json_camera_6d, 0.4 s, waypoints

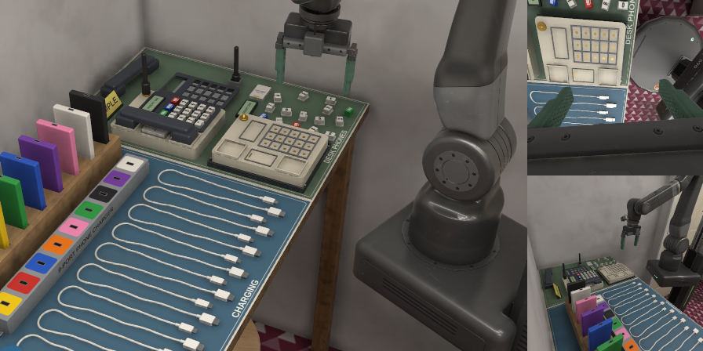R 90 -169 1517, -3 78 63, 97 17 -16, 110. Base. Camera 1013, 3 -78 -63
{"arm": {"position": [0.090, -0.169, 1.517], "rotation": [0.235, -0.602, 0.763, 0.971, 0.173, -0.163], "gripper": 0.110}, "base": [0.000, 0.000, 0.000]}

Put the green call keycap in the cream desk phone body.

{"arm": {"position": [0.090, -0.169, 1.517], "rotation": [0.236, -0.603, 0.762, 0.971, 0.174, -0.162], "gripper": 0.110}, "base": [0.033, -0.021, 0.014]}
